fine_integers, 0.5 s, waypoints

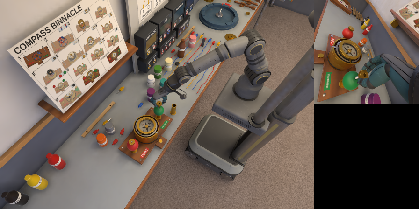R 403 403 166, 0 0 -100, 70 71 0, 22, tips 13 20 104, 20 55 105, 5 56 106. Base. Camera 104 894 1069, 29 -45 -85, -83 -55 1
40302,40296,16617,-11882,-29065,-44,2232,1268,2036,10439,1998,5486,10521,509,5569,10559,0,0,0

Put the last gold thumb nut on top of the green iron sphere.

40372,40405,16163,-11956,-29234,22,707,1261,3073,10226,1918,5009,10405,481,4819,10296,1,3,0
